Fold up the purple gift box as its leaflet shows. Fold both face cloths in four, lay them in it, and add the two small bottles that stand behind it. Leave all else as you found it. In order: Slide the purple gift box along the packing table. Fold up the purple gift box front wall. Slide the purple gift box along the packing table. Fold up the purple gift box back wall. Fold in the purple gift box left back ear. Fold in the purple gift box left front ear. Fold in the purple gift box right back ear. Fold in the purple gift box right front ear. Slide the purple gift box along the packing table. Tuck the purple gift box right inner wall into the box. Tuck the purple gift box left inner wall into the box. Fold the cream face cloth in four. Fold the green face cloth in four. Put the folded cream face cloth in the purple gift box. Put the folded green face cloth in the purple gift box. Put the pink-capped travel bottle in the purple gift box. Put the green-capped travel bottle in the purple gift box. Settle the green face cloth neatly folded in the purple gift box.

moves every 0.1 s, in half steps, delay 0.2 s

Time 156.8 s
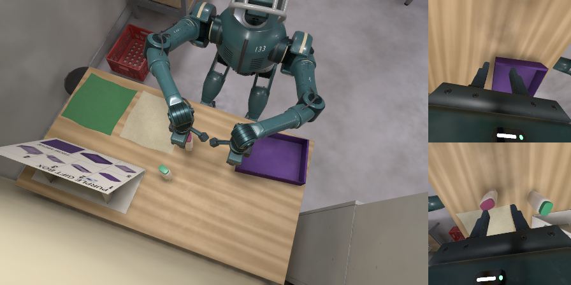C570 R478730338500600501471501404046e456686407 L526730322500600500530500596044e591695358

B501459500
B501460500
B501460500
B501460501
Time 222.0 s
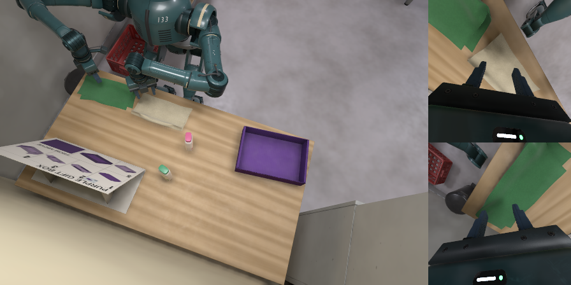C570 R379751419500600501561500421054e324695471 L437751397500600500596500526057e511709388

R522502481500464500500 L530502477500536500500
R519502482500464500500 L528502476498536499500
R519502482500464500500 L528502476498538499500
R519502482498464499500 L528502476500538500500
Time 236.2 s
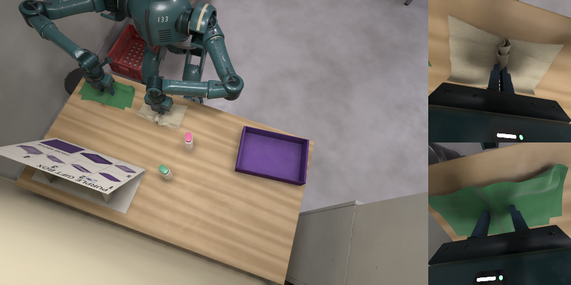C570 R385768411500600500596500472039e329704459 L451768386500600500594500467004e526719391

hold
R500508500500498500495
hold
R500508500501500498500
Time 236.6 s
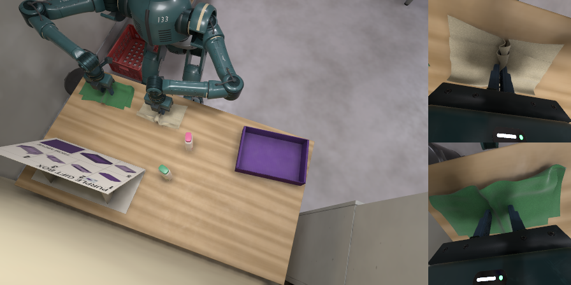C570 R385768411500600500596500472032e329704459 L451768386500600500594500467004e526719391

hold
R500508500501500498493
hold
hold
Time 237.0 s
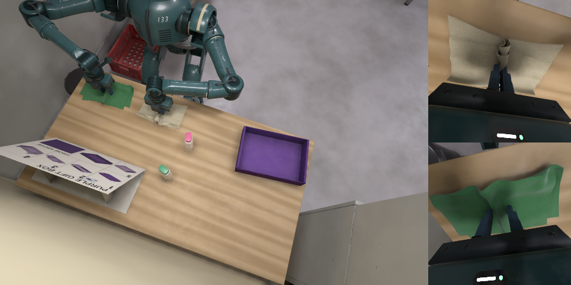C570 R385768411500600500596500473027e329704459 L451768386500600500594500467004e526719391

R502508501500500500500
R502508501500500500494
hold
hold
hold
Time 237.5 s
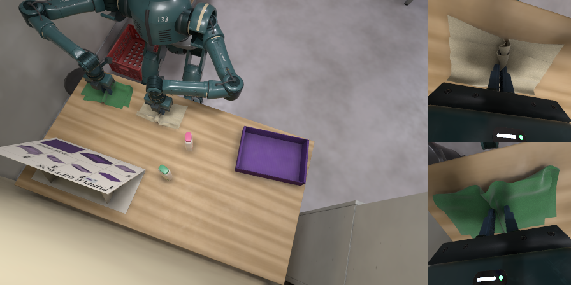C570 R385768411500600500596500473019e329704459 L451768386500600500594500467004e526719391

R500508500501500498493
hold
hold
R500508500500500500500
R500508500500500500494
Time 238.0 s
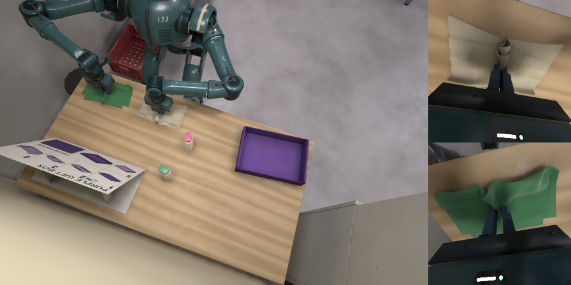C570 R385768411500600500596500473013e329704459 L451768386500600500594500467004e526719391

R500508500500500500494
hold
hold
R500508500501500498495
hold
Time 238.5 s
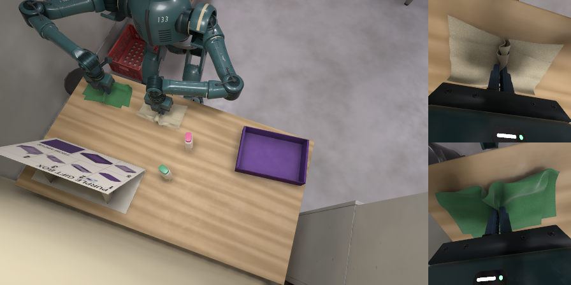C570 R385768411500600499596500473005e329704459 L451768386500600500594500467004e526719391

hold
hold
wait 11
L501506498503500500497
hold
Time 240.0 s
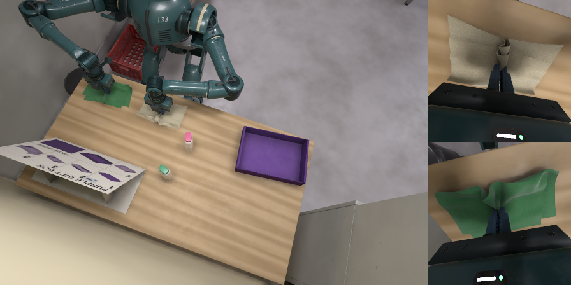C570 R385768411501600499596499473003e329704459 L451768386500600500594500467004e526719391

hold
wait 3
R500498500 L502498501
R500486500 L502486501
R500470500 L500470500
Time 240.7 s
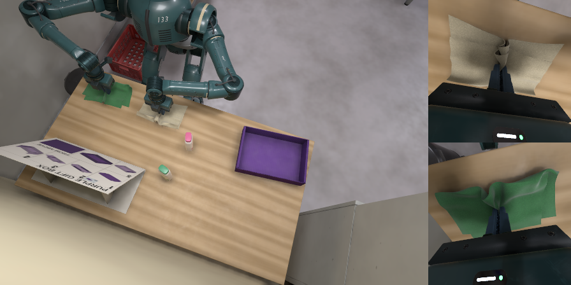C570 R385768411501600500596499473003e329704459 L451768386500600500594501467003e526719391

R500456500 L500456500
R500454500 L500452500
R500454500 L500454500
R500454500 L499454502
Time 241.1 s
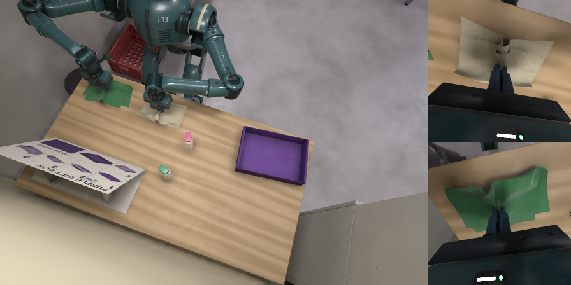C570 R385761411501600500596499472003e329702460 L451761386500600501595500467003e526717391

R500452500 L498452499498498499500
R500452500502500501500 L500454500
R503454500e509474502 L500454500500500500500e497464500
R503454500 L500454500e501454506
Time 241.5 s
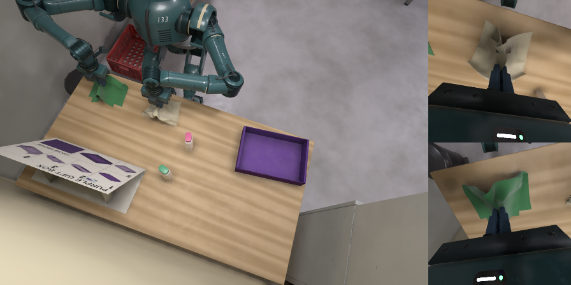C570 R385751411501600500596499472003e329698461 L451751386500600500595500468003e525712391

R500454500 L500454500e496460505
R500454500500498500500 L499454502e498462506
R500454500 L499454502e497458508
R502454501 L500454500e498460509
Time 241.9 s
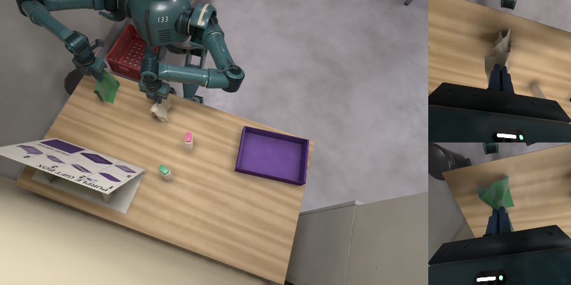C570 R385741411500600500596500472003e331693461 L451741386500600500595500468003e524704392

R500454500 L500454500e496462509
R500454500 L500454500e496458512
R500452500 L500454500e494464511
R502458501 L500458500e496466512
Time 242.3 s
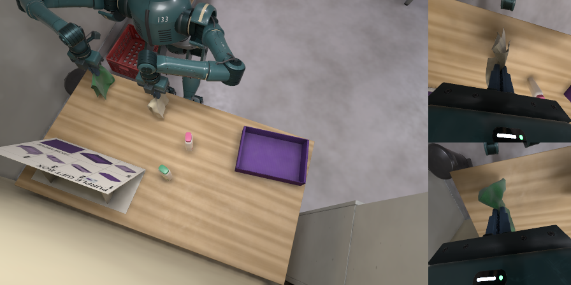C570 R386731411500600500596500473003e332688462 L451731386500600500595500468003e523696393

R500464500500500503500 L500464500e498466513
R500474500 L500472500e500474510
R500482500500500500500 L500482500
R500492500 L500492500
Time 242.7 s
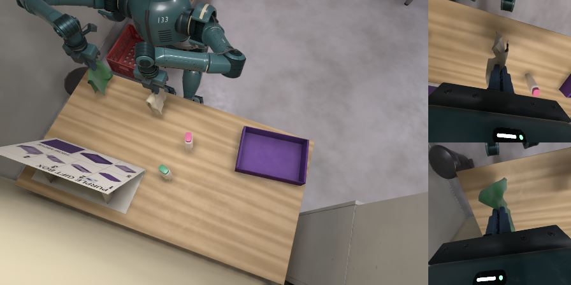C570 R386722411499600500596501473003e334685462 L451722386500600500595500468003e523688396

hold
hold
hold
R500500500
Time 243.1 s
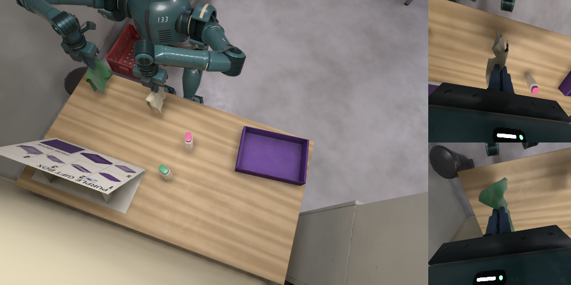C570 R386721411499600500596501473003e335684462 L451721386500600500595500468003e522686397

hold
hold
hold
hold
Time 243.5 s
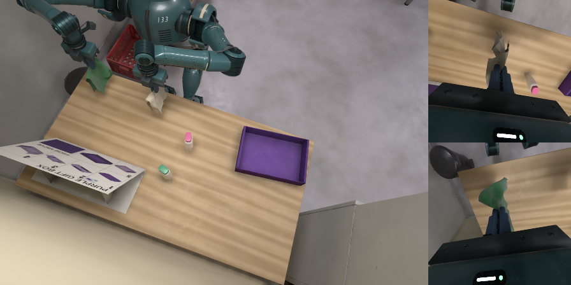C570 R386721411499600500596501473003e335684462 L451721386500600500595500468003e522686397

hold
hold
hold
hold
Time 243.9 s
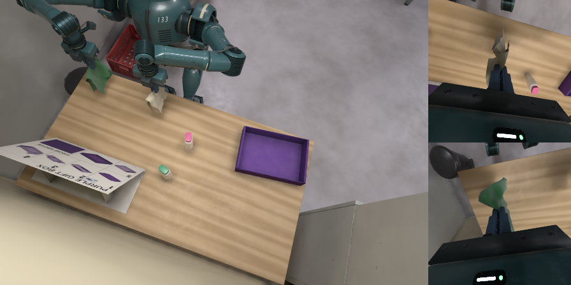C570 R386721411499600500596501473003e335684462 L451721386500600500595500468003e522686397

hold
hold
hold
hold
